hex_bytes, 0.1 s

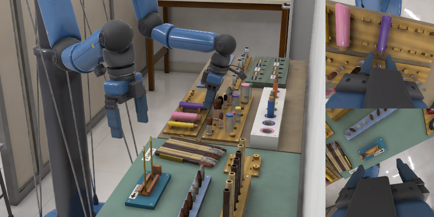R -92 504 1087, 10 99 -7, -56 0 -83, 94. L 149 666 1610, -23 97 7, 29 0 96, 38. Base. Camera 704, -1 39 92, 100 2 0

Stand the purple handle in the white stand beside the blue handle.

8008008008008008000007F07FF833800800800FFF800800800
